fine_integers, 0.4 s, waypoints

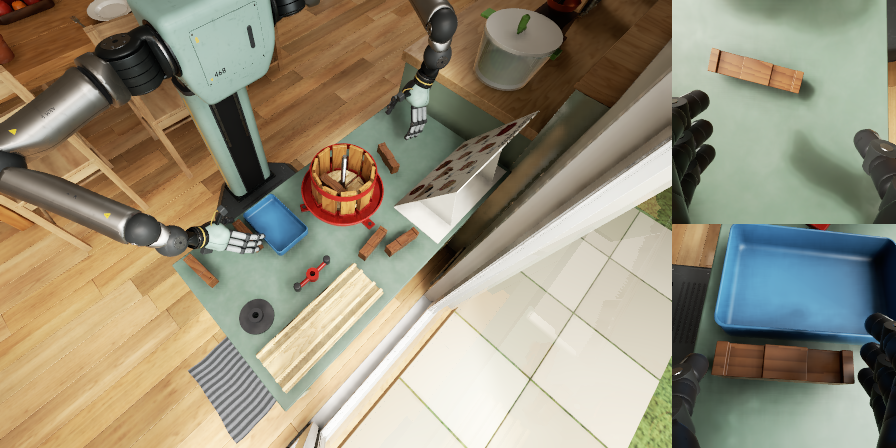R 401 -267 49, 2 68 -73, 99 11 13, 117, tips 0 -69 146, 23 67 147, 0 66 147, -23 67 147. L 485 360 133, -8 -29 -95, -98 18 3, 108, tips 0 64 145, 23 -62 147, 0 -62 146, -23 -62 146. Base. Camera 883 -360 912, -31 33 -89, 70 71 2
40148,-26741,4857,-16571,-19500,-7874,11705,0,-6863,14572,2303,6665,14724,0,6611,14734,-2303,6653,14702,48533,36018,13268,18461,-22098,2433,10796,0,6387,14525,2303,-6221,14692,0,-6179,14640,-2303,-6204,14648,0,0,0

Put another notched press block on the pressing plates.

40144,-26770,4080,-16590,-19509,-7881,10658,0,-6785,14576,2303,6082,14655,0,6052,14666,-2303,6026,14671,48519,36022,13273,18461,-22095,2435,10859,0,6382,14534,2303,-6213,14699,0,-6130,14677,-2303,-6230,14646,-1,4,1
